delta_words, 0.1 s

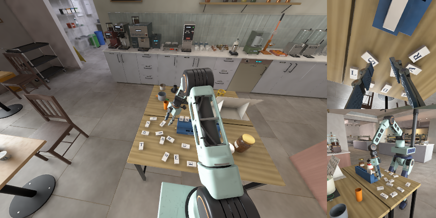R 41 724 579, -27 96 -1, 46 12 -88, 47. Base. Camera 822, 0 71 70, 100 0 0

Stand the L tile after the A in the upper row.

R left 26 down 10 away 17 tipnear 4 cw 7 tipleft 4 open 1 B500500500
